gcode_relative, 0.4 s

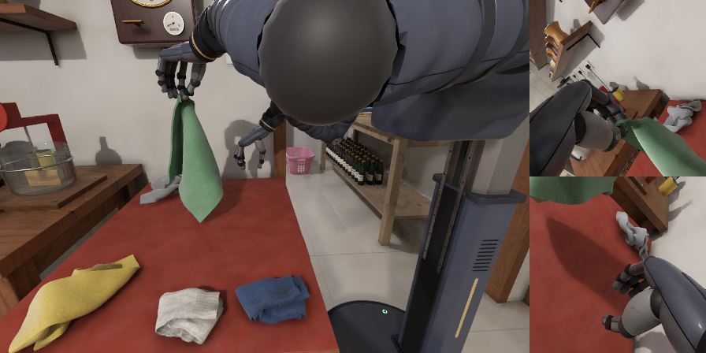R 452 -249 908, 0 -9 -100, 100 0 0, 40, tips 15 20 125, 21 74 126, 4 75 126, -12 75 121, -28 76 110. L 597 -57 1148, 37 -30 -88, -68 55 -48, 1, tips 17 -41 122, 22 -57 125, 4 -57 124, -12 -53 122, -28 -55 109. Base. Camera 417 548 1161, -1 -94 -35, -100 2 -3

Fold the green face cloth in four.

T1 G91 G1 X0.0 Y0.0 Z0.0 A0.0 B0.0 C0.0 S40.0
T2 G91 G1 X-1.0 Y-1.1 Z10.3 A-0.5 B-1.0 C-0.6 S0.0
